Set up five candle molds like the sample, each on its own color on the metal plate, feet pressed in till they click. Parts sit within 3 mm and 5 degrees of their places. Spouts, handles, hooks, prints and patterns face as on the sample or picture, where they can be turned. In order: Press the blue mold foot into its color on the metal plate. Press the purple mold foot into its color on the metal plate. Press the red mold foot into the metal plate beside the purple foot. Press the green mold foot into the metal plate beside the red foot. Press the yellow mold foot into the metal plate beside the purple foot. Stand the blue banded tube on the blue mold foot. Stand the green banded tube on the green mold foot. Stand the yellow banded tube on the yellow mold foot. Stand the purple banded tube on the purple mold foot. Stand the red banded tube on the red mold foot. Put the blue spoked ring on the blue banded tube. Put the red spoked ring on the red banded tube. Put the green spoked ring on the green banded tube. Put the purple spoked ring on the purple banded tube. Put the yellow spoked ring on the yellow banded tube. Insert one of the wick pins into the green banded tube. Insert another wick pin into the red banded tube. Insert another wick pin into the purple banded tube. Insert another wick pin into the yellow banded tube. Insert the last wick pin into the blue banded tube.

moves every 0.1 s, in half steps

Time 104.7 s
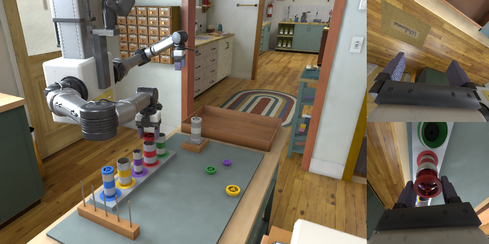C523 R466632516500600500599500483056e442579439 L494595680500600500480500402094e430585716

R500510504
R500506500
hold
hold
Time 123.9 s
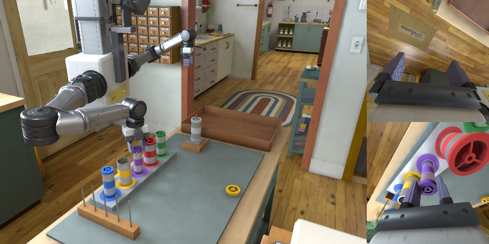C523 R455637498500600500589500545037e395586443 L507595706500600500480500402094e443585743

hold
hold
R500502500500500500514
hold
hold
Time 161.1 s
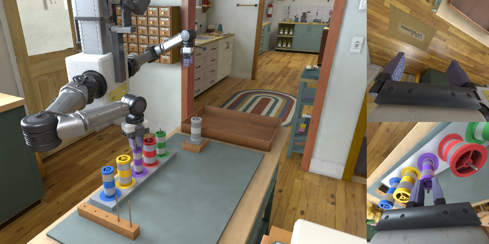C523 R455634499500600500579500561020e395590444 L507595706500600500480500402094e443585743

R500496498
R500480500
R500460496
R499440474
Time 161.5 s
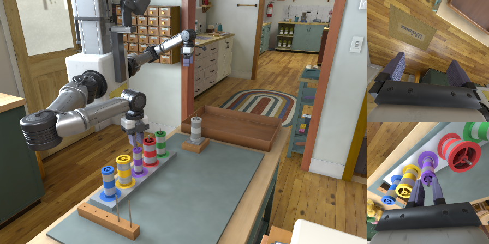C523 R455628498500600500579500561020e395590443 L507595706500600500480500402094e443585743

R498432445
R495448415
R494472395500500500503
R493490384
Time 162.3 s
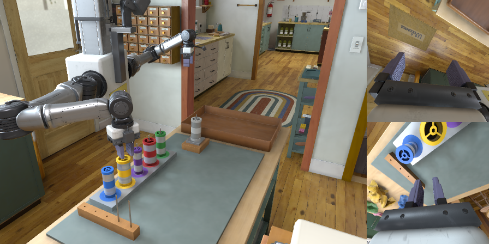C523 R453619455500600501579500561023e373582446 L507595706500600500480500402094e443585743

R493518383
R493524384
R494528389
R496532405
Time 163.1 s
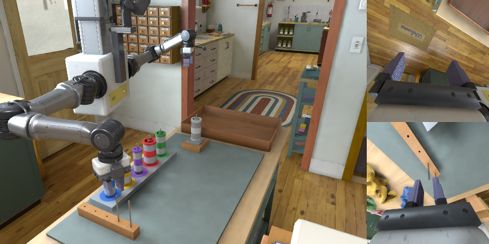C523 R452629423500600501579500561023e373582446 L507595706500600500480500402094e443585743

R500508500
hold
R500502500
hold
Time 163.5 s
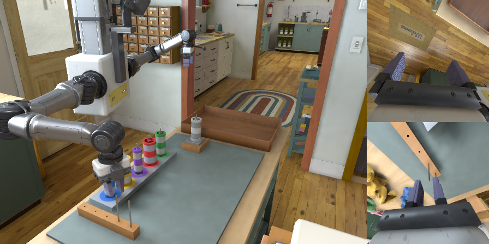C523 R452630423500600500579500561023e373582446 L507595706500600500480500402094e443585743

hold
R502512500
R502524500
R502532500
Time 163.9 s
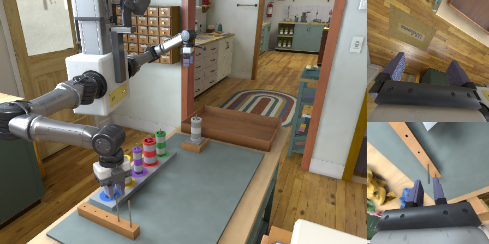C523 R452633423500600500579500561023e374582446 L507595706500600500480500402094e443585743

R500532500500500500477
R500526500
R500516500
hold
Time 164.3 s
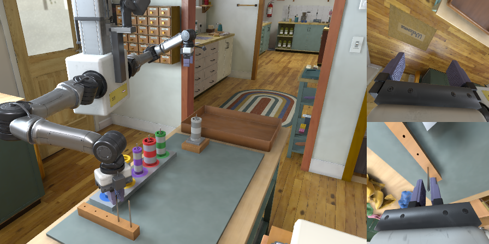C523 R452638423500600500579500561010e374583446 L507595706500600500480500402094e443585743

hold
hold
hold
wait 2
R500484500
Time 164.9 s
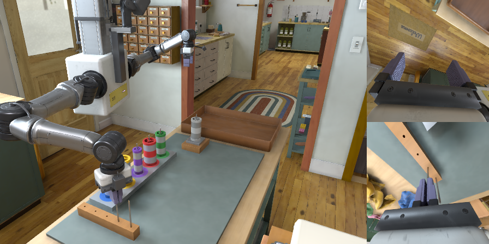C523 R452638423500600500579500561003e374583446 L507595706500600500480500402094e443585743

R500464500
R500448500
R500438502
R498420514
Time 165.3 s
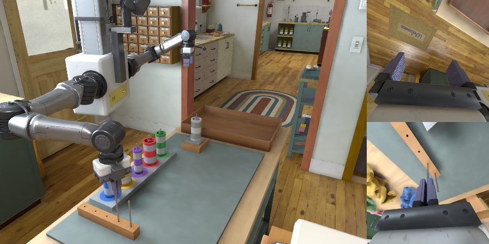C523 R452628423500600500579500561003e373582446 L507595706500600500480500402094e443585743

R496410532
R495416560e490502501
R493432584
R489448597
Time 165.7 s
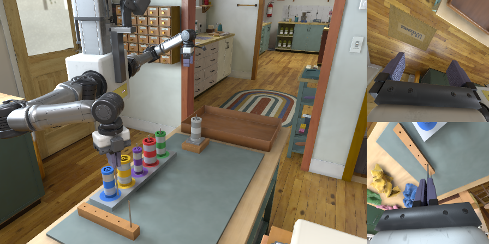C523 R451611435500600500579500561003e372582446 L507595706500600500480500402094e443585743

R488458605
R488464607
R490470610
R489478614
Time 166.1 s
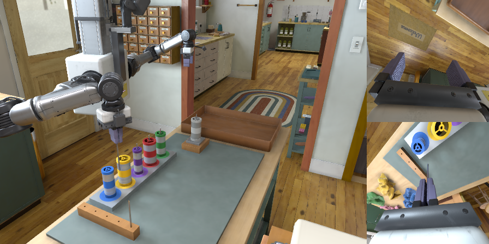C523 R448603454500600499579500561003e371581447 L507595706500600500480500402094e443585743

R490486612
R489498597
R491506578
R495514548
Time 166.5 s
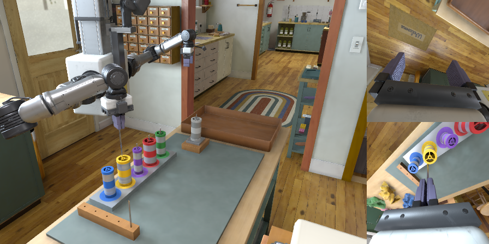C523 R446601475500600499579500561003e375581446 L507595706500600500480500402094e443585743

R500518522
R501514506
R500508500
hold
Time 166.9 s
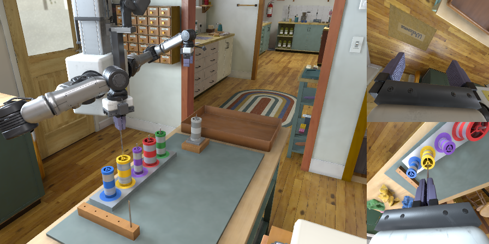C523 R446604480500600500579500561003e375581446 L507595706500600500480500402094e443585743

hold
hold
R500508500
R500514500
R500518500
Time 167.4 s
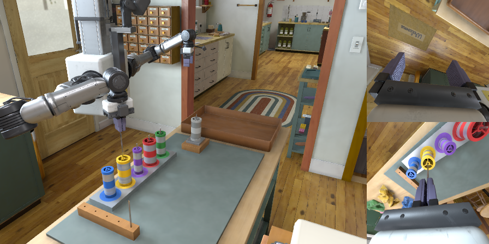C523 R445606480500600500579500561003e374581446 L507595706500600500480500402094e443585743

R500522500
R500536500
R500552498
R500570498
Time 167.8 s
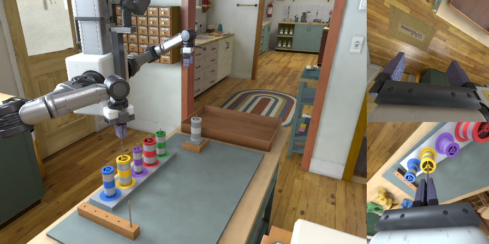C523 R446612480500600500579500561003e372581446 L507595706500600500480500402094e443585743

R500582500e490508501
R500576500e492506501
R500562500
R500548498
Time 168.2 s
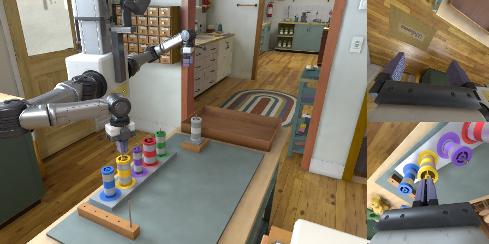C523 R446629479500600500579500561003e371581447 L507595706500600500480500402094e443585743

R500536500
R500528500
R500522500
R500516500
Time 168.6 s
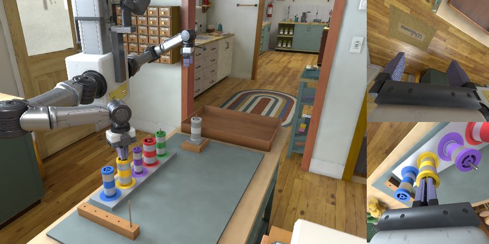C523 R446634479500600501579500561003e371581447 L507595706500600500480500402094e443585743

hold
hold
R500508502
R500502500498500500517
R500500500
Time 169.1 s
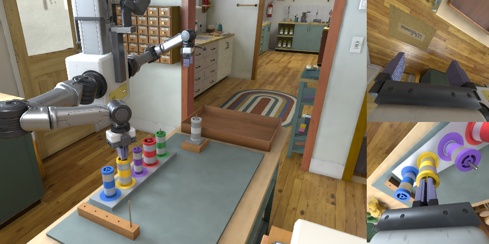C523 R446634479500600501579500561003e371582447 L507595706500600500480500402094e443585743

hold
hold
hold
hold
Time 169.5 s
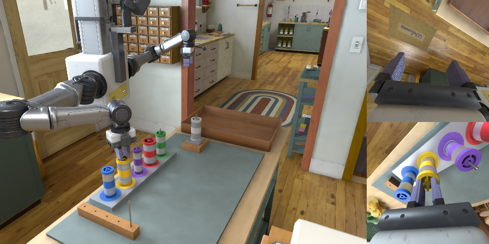C523 R446634479500600500579500561017e371582447 L507595706500600500480500402094e443585743

R500496500
R500482500
R500466498
R506444483
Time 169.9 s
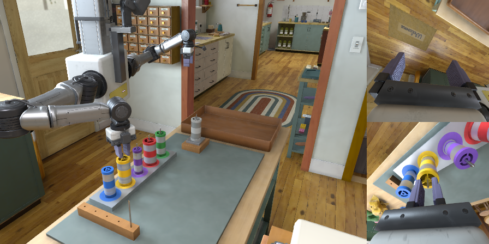C523 R446630479500600500579500561020e371581447 L507595706500600500480500402094e443585743

R510432463
R517444434
R524466412500502500503
R527486400
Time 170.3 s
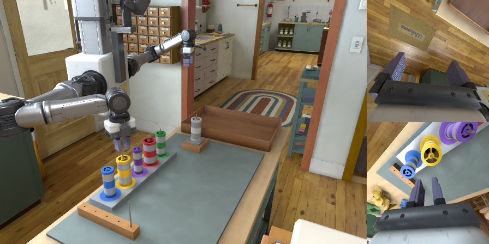C523 R449619467500600500579500561020e370581447 L507595706500600500480500402094e443585743

R527496398498500500504
R527506398
R528512396
R528518396
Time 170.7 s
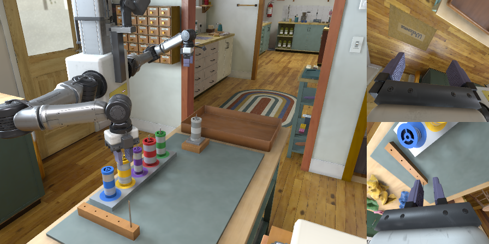C523 R454619448500600500579500561024e374582446 L507595706500600500480500402094e443585743

R527522398
R525526400
R525530406
R521532424
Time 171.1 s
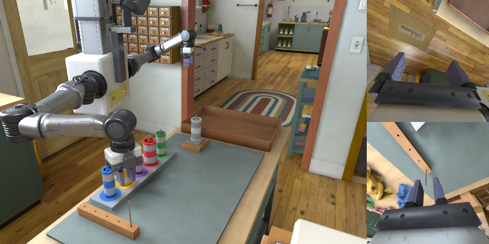C523 R461624425500600500579500561024e382585444 L507595706500600500480500402094e443585743

R514532447
R507526471
R503520488
R500512498
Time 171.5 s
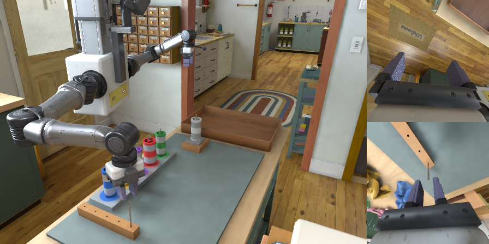C523 R463629417500600500579500561024e385586444 L507595706500600500480500402094e443585743

R500506500
R500502500
hold
hold
R502512500
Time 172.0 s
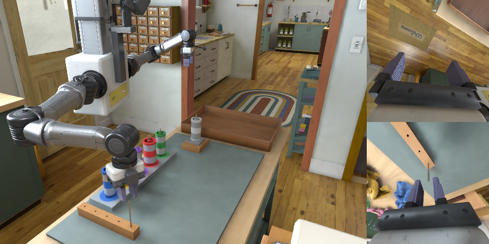C523 R463630417500600500579500561024e385586444 L507595706500600500480500402094e443585743

R502526500
R502534500
R500534500500500500476
R500526500
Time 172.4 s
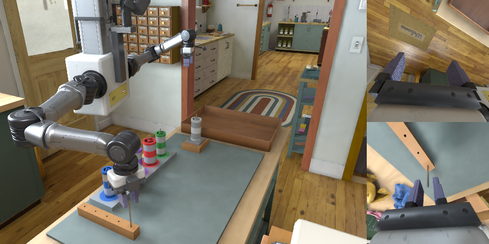C523 R463635417500600500579500561024e386587444 L507595706500600500480500402094e443585743

R500516500
hold
hold
hold
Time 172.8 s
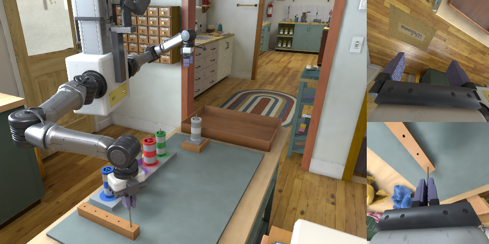C523 R463638417500600500579500561004e386587444 L507595706500600500480500402094e443585743

hold
hold
hold
R500484500
R500468500
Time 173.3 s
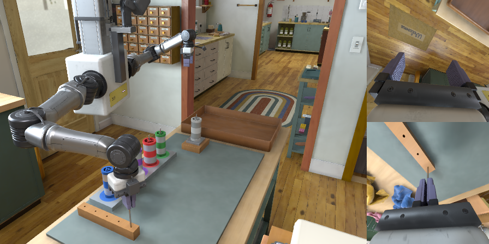C523 R463638417500600500579500561003e386587444 L507595706500600500480500402094e443585743

R500452498
R500442502
R492428513
R483418526
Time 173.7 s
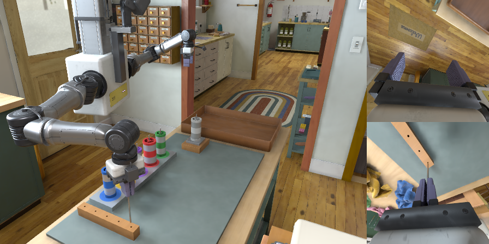C523 R463627418500600500579500561003e385586444 L507595706500600500480500402094e443585743

R469420547
R458432568
R451444579502500500500e447484508
R449450583e449492510
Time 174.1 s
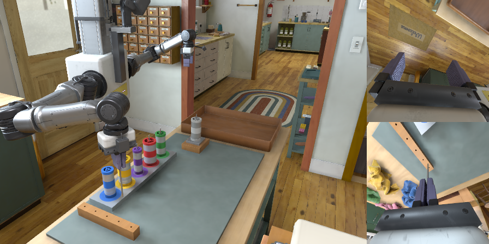C523 R454610431500600499579500561003e376582445 L507595706500600500480500402094e443585743

R448454585
R446460587
R446470589
R446478589
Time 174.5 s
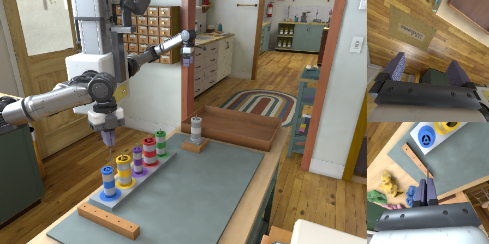C523 R443601449500600499579500561003e365580448 L507595706500600500480500402094e443585743

R456496574
R468512555
R483520530
R493518509
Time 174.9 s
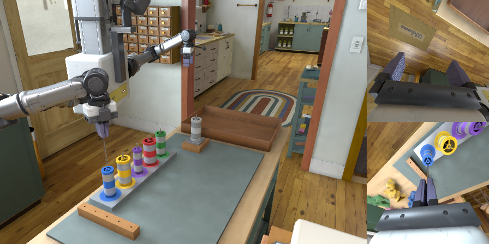C523 R436602461500600500579500561003e358579451 L507595706500600500480500402094e443585743

R500514500
hold
hold
R500500500
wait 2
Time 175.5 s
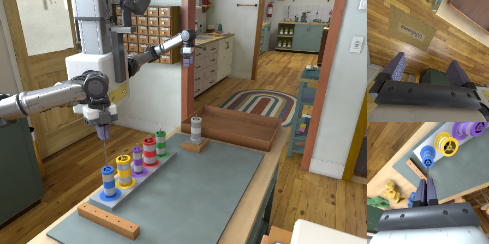C523 R436604461500600500579500561003e357579452 L507595706500600500480500402094e443585743

R500508500
R500516500
R500520500
R500522500
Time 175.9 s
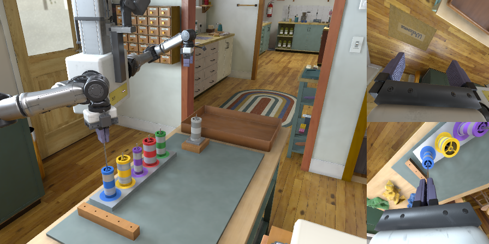C523 R435607461500600500579500561003e356579452 L507595706500600500480500402094e443585743

R500536500
R500552500
R500570500e489502505
R500582498e492504503
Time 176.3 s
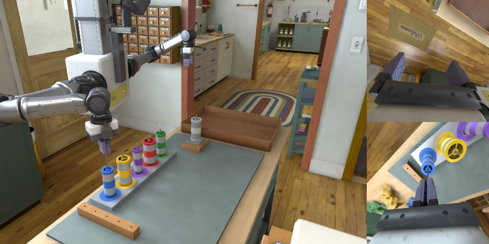C523 R436620461500600500579500561003e355578453 L507595706500600500480500402094e443585743

R500576498
R502560500
R500548500
R500536500
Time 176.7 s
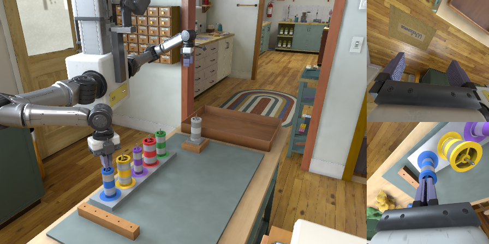C523 R436632460500600500579500561003e355578453 L507595706500600500480500402094e443585743

R500528500
R500522502
R500516502
hold
hold
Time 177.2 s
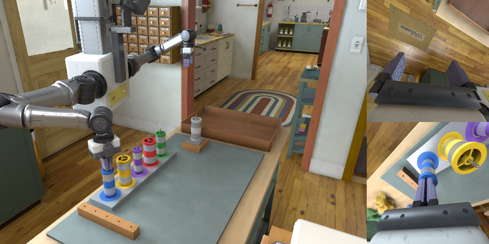C523 R436634460500600500579500561003e355578453 L507595706500600500480500402094e443585743

R500508500
R500502500498500500517
R500500500
hold
hold
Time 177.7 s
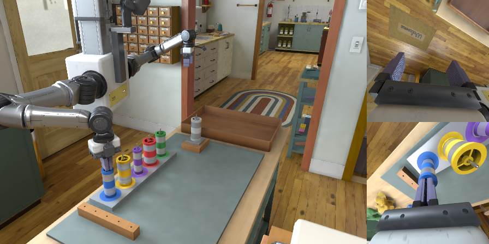C523 R436634461500600500579500561003e355578453 L507595706500600500480500402094e443585743

hold
hold
hold
hold
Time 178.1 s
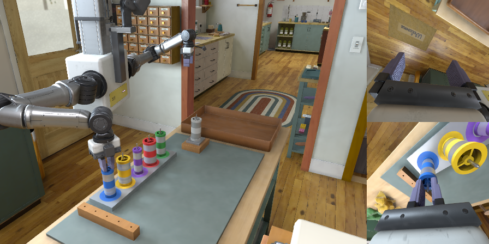C523 R436634460500600500579500561020e355578453 L507595706500600500480500402094e443585743

hold
hold
R500496500
R500484500
R500466500
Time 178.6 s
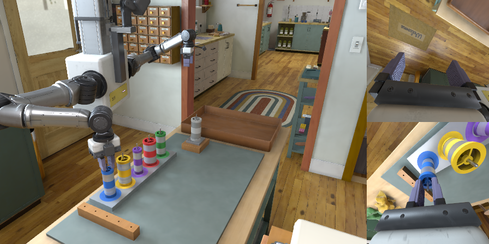C523 R436632460500600500579500561020e355578453 L507595706500600500480500402094e443585743

R500438500
R504416504500498500509e504510496
R517418528500490500500
R534436554500482500540
